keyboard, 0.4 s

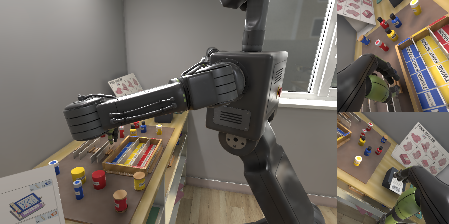R 141 251 1126, 1 100 0, -97 1 23, 96, tips 15 -12 123, 21 106 124, 4 106 125, -13 107 122, -28 104 102. L -252 417 798, -1 100 -7, -6 -7 -100, 8, tips 15 -35 124, 24 -58 126, 6 -58 125, -10 -40 66, -22 -39 59. Base. Camera 1301, 0 33 94, 100 0 0

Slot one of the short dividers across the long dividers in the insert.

L> a23 w3 k2 q29 x1
